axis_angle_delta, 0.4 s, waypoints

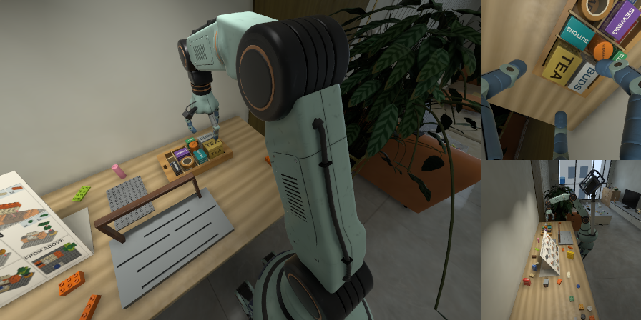R 520 -46 1124, 1 0 -100, 100 -2 1, 91, tips 0 -53 146, 46 27 147, -46 27 147. Base. Head -36 49. Camera 35 162 1529, 53 -39 -75, -59 -80 0

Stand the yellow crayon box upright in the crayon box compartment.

position: 0.0 0.1 0.0; rotation: -1.00 -0.03 0.05 0.1; gripper: 9.0; index: 0.0 0.0 0.0; middle: 0.0 0.0 0.0
base: 0.0 4.2 -0.1
head: 0.1 0.0
